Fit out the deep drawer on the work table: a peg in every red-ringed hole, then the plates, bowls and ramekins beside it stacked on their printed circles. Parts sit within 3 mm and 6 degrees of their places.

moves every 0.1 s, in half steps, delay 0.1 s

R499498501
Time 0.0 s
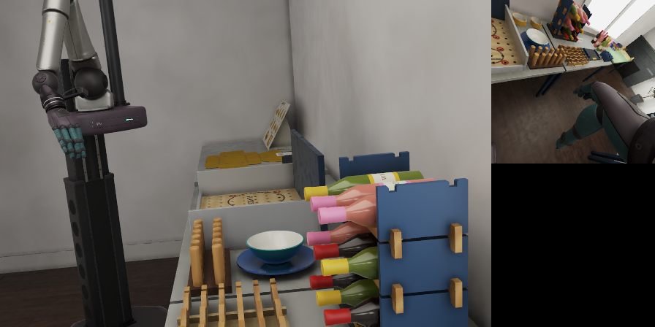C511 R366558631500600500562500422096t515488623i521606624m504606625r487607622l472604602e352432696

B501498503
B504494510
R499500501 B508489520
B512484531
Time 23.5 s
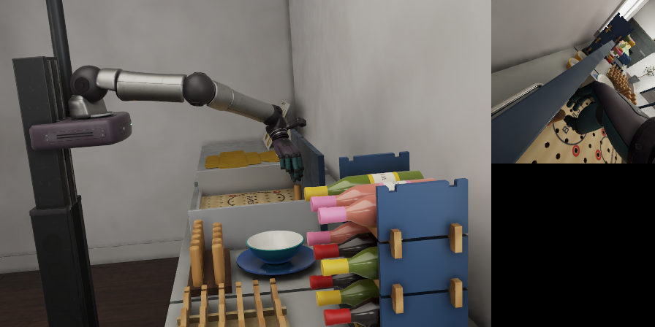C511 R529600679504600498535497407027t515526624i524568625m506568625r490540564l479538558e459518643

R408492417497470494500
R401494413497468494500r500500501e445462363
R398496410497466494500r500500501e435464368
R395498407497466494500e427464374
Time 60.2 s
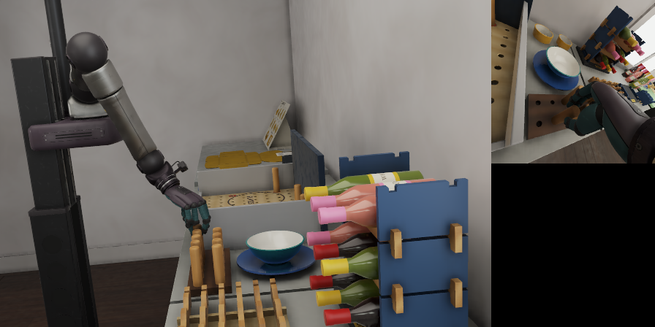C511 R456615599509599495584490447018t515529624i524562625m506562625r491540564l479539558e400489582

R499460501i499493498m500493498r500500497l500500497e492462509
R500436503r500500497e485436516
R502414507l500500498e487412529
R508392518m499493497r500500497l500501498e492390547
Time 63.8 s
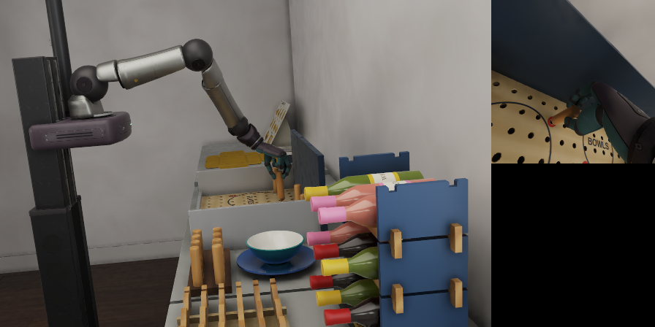C511 R521608716510599498599490488017t515529624i524561625m506562625r490543556l478542551e460495663

hold
hold
hold
hold
Rt500514496i498494498
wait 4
R498498496
hold
hold
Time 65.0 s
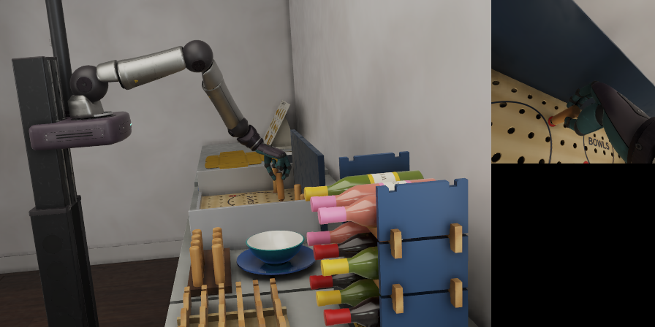C511 R521608716510599498599490488017t515529624i524561625m506562625r490543556l478542551e461495663

hold
R499502499
R499504499
R499508499
R499508499
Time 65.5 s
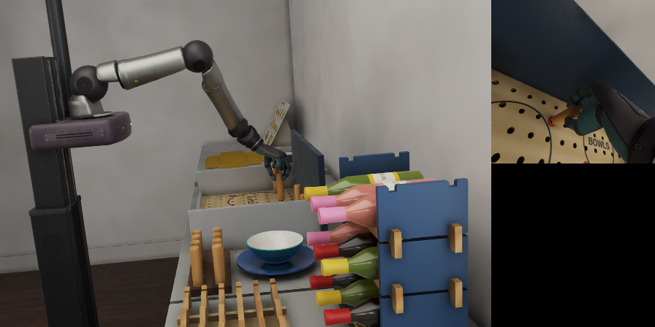C511 R521609716510599498599490488017t515529624i524561625m506562625r490543556l478542551e461496663

R497510497
hold
R498504496
R501502496
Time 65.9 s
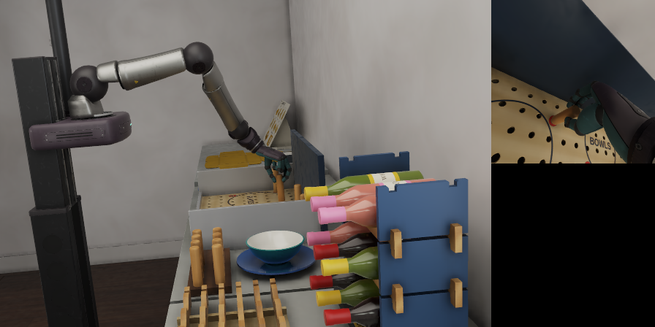C511 R521610716510599498599490488017t515529624i524561625m506562625r490543556l478542551e461497663

hold
hold
hold
hold
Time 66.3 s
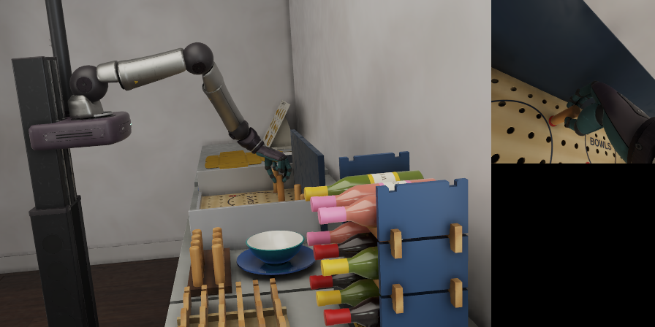C511 R521611716510599498599490488018t515529624i524561625m506562625r490543556l478542551e461497663

Rt500507498i500497499m500497499
Rt500499500i500499500m500499500
R498498496t500498500i500502500m500502500
R497494497t500496500i500504500m500504500
R497480497i500504500m500504500
R497462497
R497446497t501500500i500503500m500502500r500500503l500499502
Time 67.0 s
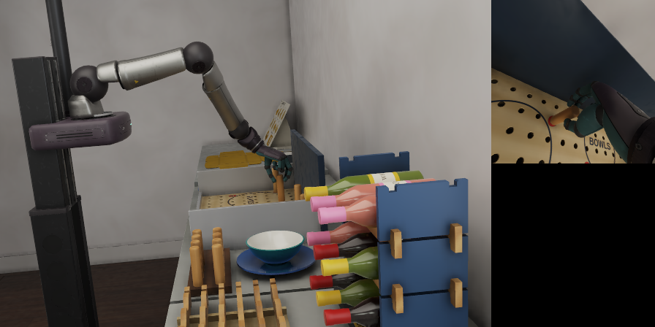C511 R521607716510599498599490488026t515525624i524566625m506567626r490543556l478542551e460495663

R496442499t500501500r500499504l500498506
R496456499r500498507
Rr500499504l500500502
Rr500501503l501500502
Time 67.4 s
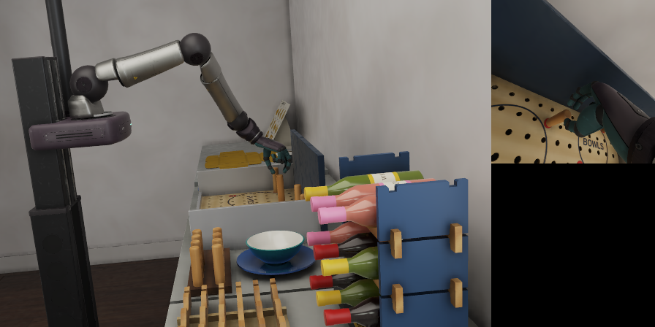C511 R521601716510599498599489488027t515526624i524567625m506568625r490541562l478540557e459489662

Rm501500500r500500502l501499502
Rl501499503
hold
R499498499501500501500t500505500i500495500m500495500r500499502
R500498497502500504500
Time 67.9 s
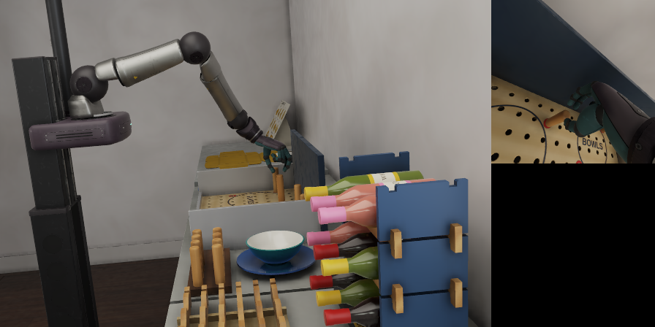C511 R521601716510600498599490488022t515528624i524565625m507565626r490540565l479539559e459489662

R500500497503500506500i500495500m500494500
R498500496502500507500t500504500i500495500m500494500
R498502496502500507500i500495500m500494500
R498502496502500507500t500504500i500495500m500494500
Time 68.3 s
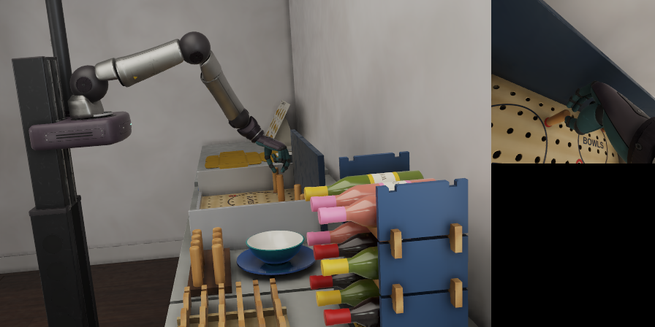C511 R521601716507600499599493488012t515532624i524560625m507559626r490540566l479539560e459489661

R498502496502500507500t500504500i500495500m500494500
R497502497502500507500t500504500i500495500m500494500
R497506497t500504500i500495500m500495500
R497514497t500504500i500495500
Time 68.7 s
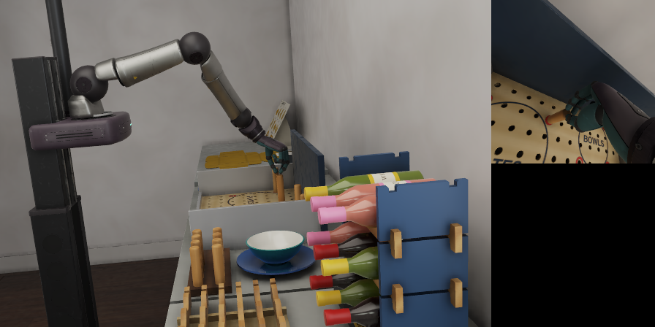C511 R520602715503600500599497488001t515537624i524554626m507552626r490540566l479539560e459490660

R499520499t500504500
R501524499t500504500
R500534500t500502500e507534504
R499544499t500505498i499499499m500499499r500500499l500500499
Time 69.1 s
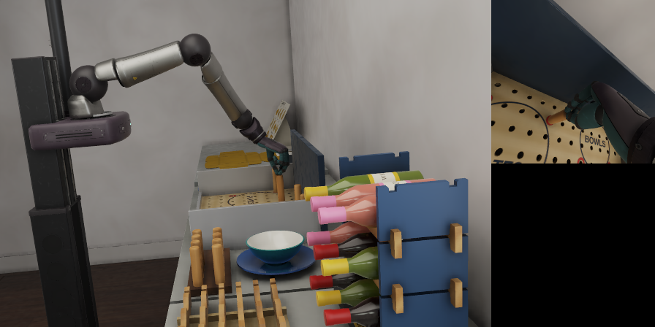C511 R521605716503600500599497488000t515539625i524549625m506549625r490540566l479539560e460492661

R496544499t501507498i499498499m500498499r500500497l500500498
R496536499t501508497i499496499m499496499l500500497
R493534496r500500497
Rl500501498
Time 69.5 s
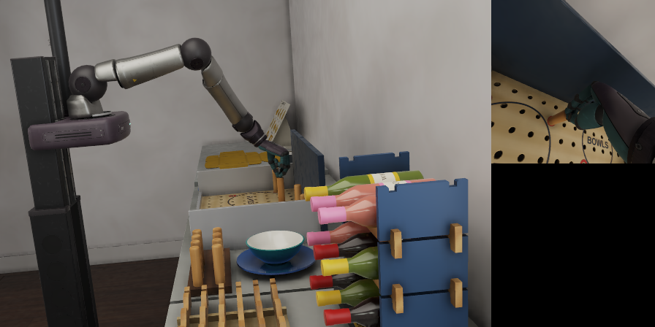C511 R522606716504600501599496488000t514538624i523546624m506546624r491540563l479539557e460494661

Rr500501498
hold
hold
R493498496t502507498i500502500m500501500
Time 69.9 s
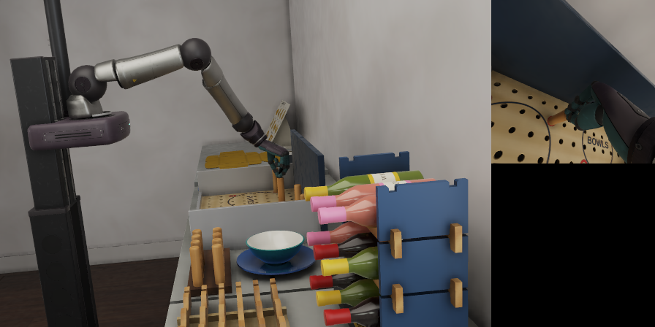C511 R522606716503600501599497488000t514539624i523545624m505546624r491541561l478540556e460494661

R491470492t501497500i502511503m501511502r499500502l501500501
R485458475499502501500t501487500i502520502m501521502r500499504l500500502
R479454450499504499500t501483500i501523501m501517501r500499505
R462468421500506497500t500487500i500516500m500515500r500500502l500500502e484456441
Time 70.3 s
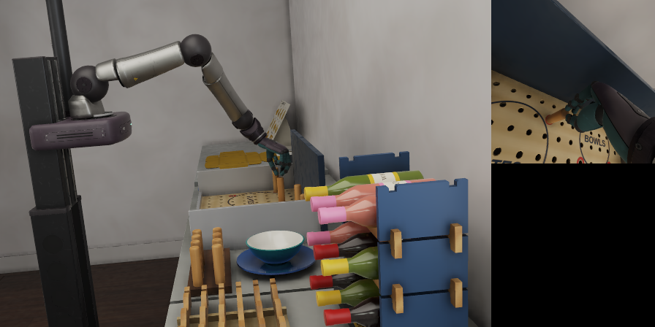C511 R519601712503600500599497486024t515526624i524565626m506565625r490540566l478540558e459489659

R454482397500508497500i499510499r500500501e481460427
R451490383500510497500e478466419
R449494376500510497500i500502499l500499501e473466417
R445496372499510499500e470470417
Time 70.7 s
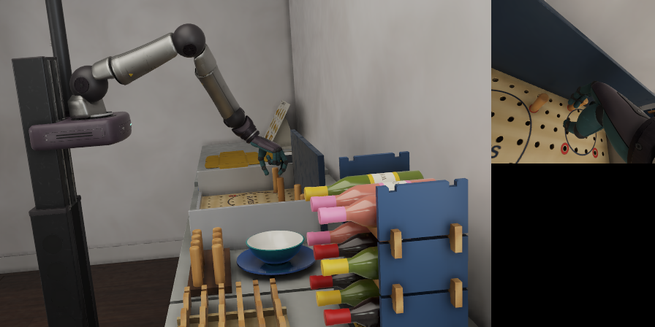C511 R513599696504600500598496482034t515522624i523571625m506571625r490540566l479540559e456483646

R443496370499510499500e466472416
R442498369500510500500e462474412
R443498367500510497500e457478411
R443500365500510497500e452480411
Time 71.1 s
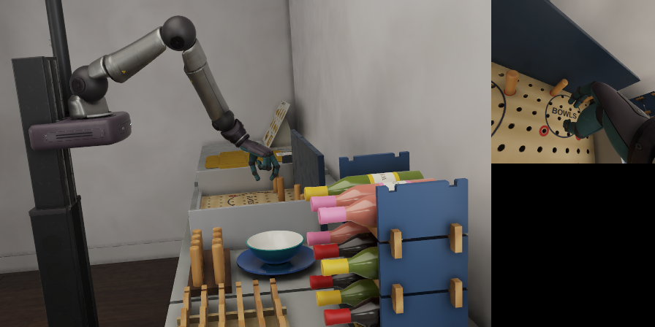C511 R503599672505600499597494476034t515522624i524571625m506571625r490540566l478539559e450478632

R443500365500510497500e446484411
R443498365499510499500e441486411
R440500365499512499500
R440500365499512499500
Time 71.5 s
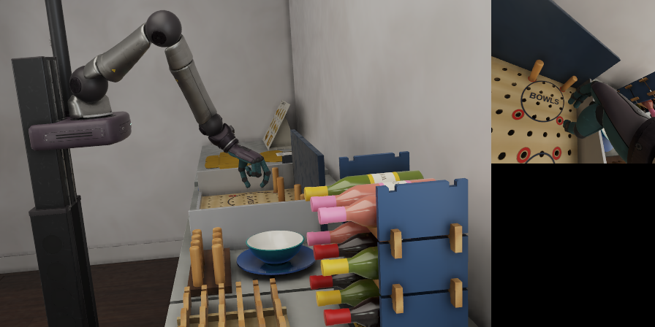C511 R496599652506600498595493471034t515522624i524571625m506571625r490540566l478539559e441475617

R440500365500512497500
R443498365500510497500e421490420
R440500365499510499500e415494424
R442502363499510499500
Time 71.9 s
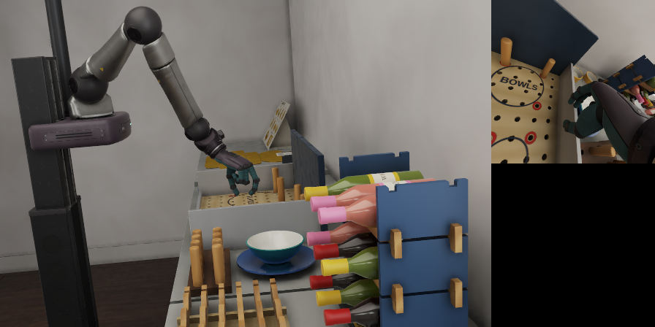C511 R486599627508600497593492464034t515522624i524571625m506571625r490540566l478539559e428473604

R440504365499510499500
R442504366499510499500
R442506366498512496500
R443512367498512496500e409514442
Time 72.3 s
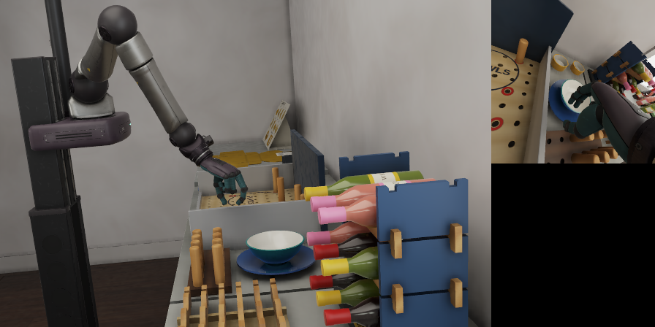C511 R478600608509600496591491460034t515522624i524571625m506571625r490540566l478539559e414473594

R445518374499510499500e409524445
R456526398499508499500e429532456
R467532428
R480526460
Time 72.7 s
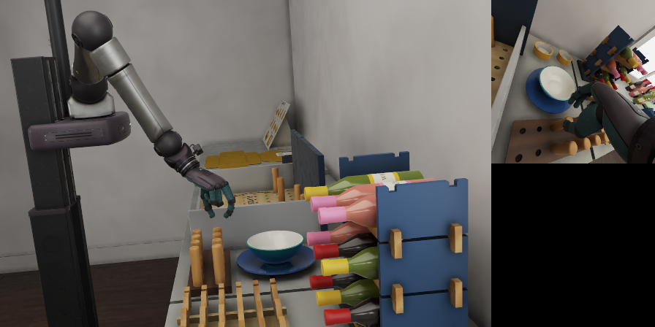C511 R471604589509599495589490455034t515522624i524571625m506571625r490540566l478539559e402478586

R489514479499502499500
hold
R497500500
hold
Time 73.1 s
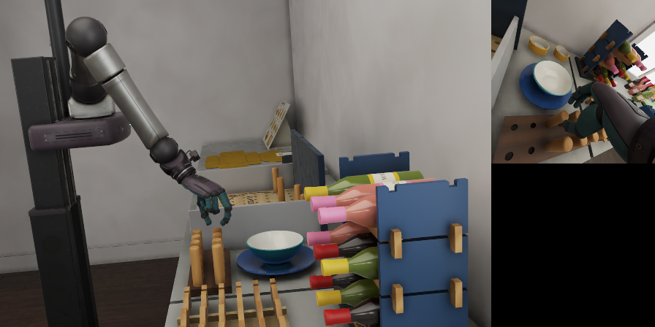C511 R470606588510599495589489455034t515522624i524571625m506571625r490540566l478539559e400480585

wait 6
R499498504
hold
hold
hold
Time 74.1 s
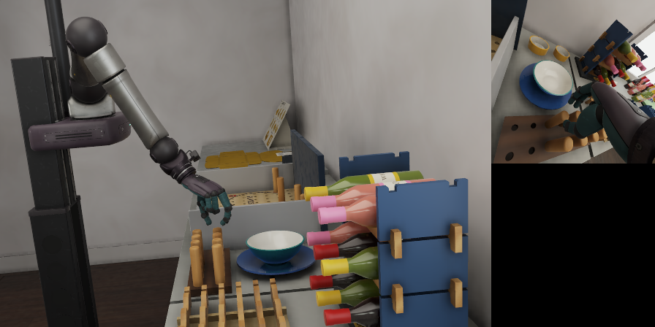C511 R470606588510599495589489455034t515522624i524571625m506571625r490540566l478539559e401480585

hold
R497520503
R497538503501502501500
R497552503
R499550501
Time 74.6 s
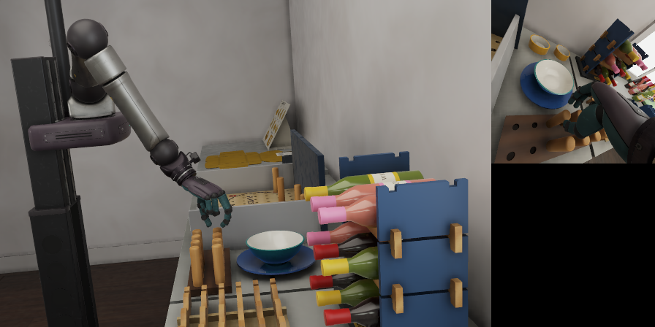C511 R470610588509599495588490454034t515522624i524571625m506571625r490540566l478539559e402484584

R497534503
R497518503
R497506503
hold
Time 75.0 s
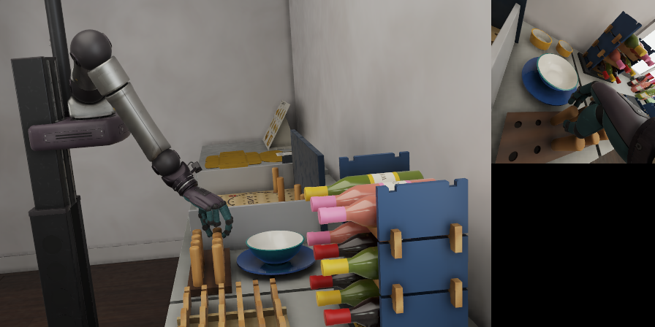C511 R470615588509600496588490454034t515522624i524571625m506571625r490540566l478539559e403488583

hold
Rt500505500i500495500m500495500
R499500501
R499502501t500505500i500495500m500495500
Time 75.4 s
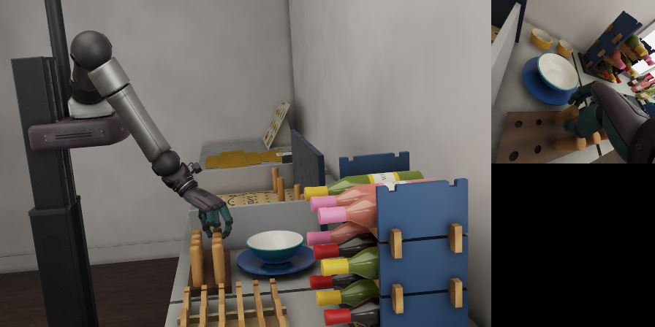C511 R470615588509599496588490454027t515526624i524568625m506568625r490540566l478539559e403488583

Rt500504500i500495500m500495500
R499502501t500504500i500495500m500495500
R499502501t500504500i500495500m500495500
R499500501t500501500i500499500m500499500
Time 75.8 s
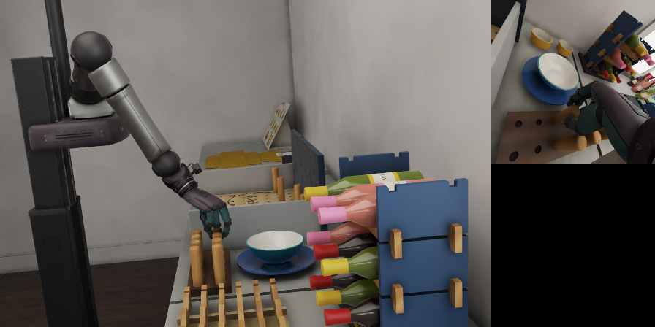C511 R470616588509599495588490454020t515528625i524563626m506563626r490540566l478539559e403489583

R499498501t501506498i499498499m500498498r500500499l501500499
R499494501t501512496i499496498m500495497r500500497l501500497
R499486501t501514496i499494498m500493497
R499474501r500500497l501500497
R499460501i499493498r500500497l501501498
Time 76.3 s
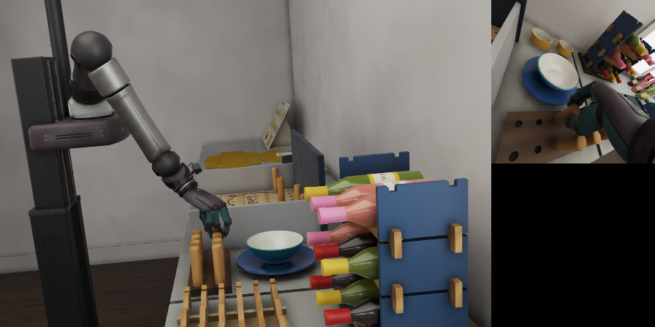C511 R470614588509599495588490454018t515530624i524563625m506563625r490540563l479539556e403487583

R499436504r500500497l501501498e486440515
R499414507r500500497l500500498
R503392520500496500500
R508382535500492500500r500501497l500500498
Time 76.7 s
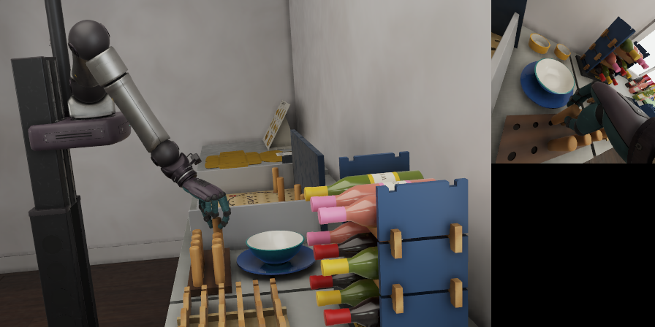C511 R470604589509599495588490454018t515530624i524563625m506563625r491540560l479540554e401476587

R518384560500486500500
R524396583500482500500
R532414604500478500500r499501499l500501499
R536432616500474500500e530436564
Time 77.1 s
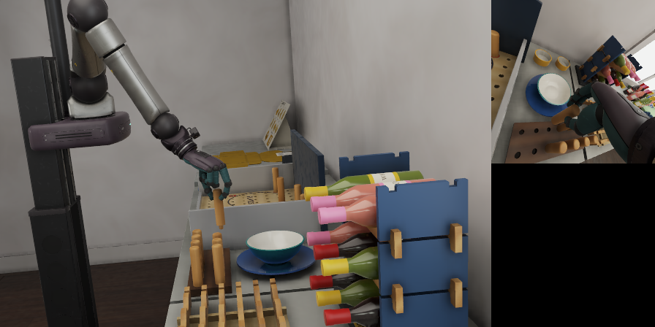C511 R473586598510599496591490461018t515530624i524563625m506563625r491541557l479540552e402459597

R538450626500472500500e539454558
R540462630500472500500r500501499l500501499e546468554
R541474634500472500500e553480552
R543484633500472500500e560488550
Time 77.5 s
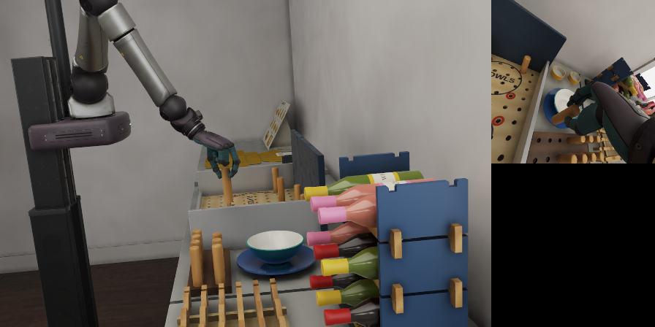C511 R480578618510599497596490475018t515530624i524563625m506563625r490542557l478541551e409452607

R543492636500470500500e564498549
R543496636500470500500e565502550
R543502636500470500500
R541508634500470500500
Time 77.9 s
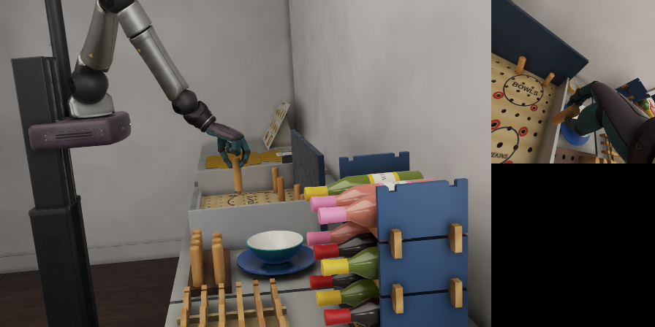C511 R488577643510599499599490493018t515530624i524563625m506563625r490542556l478541551e420452615

R541514634500470500500
R541522632500470500500
R541534629500472500500e577544550
R538546623501474499500
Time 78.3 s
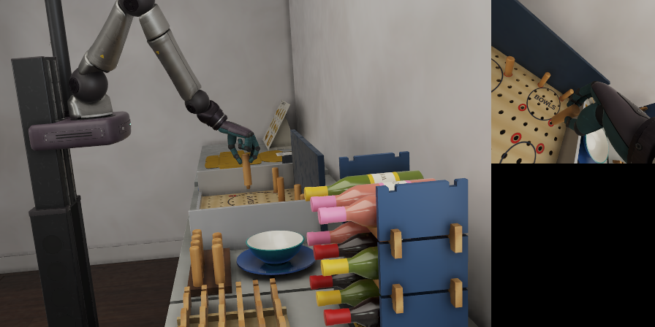C511 R494580662510600500599490508018t515530624i524563625m506563625r490542556l478541551e432456625

R533570608501476499500
R525590587501480499500
R515604555
R507606528500494500500
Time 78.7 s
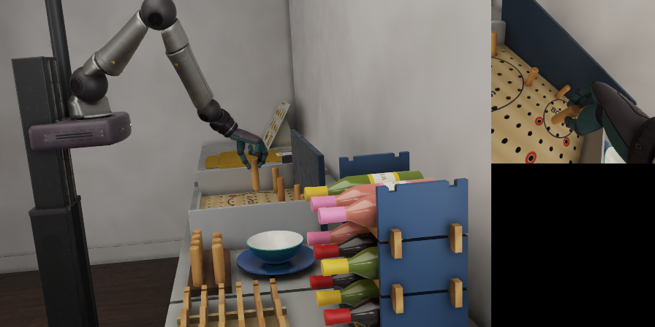C511 R499591679510600502597490521018t515530624i524563625m506563625r490542556l478541551e445470629

R500594508e541596489
R499574501e526580486
R497548500
hold
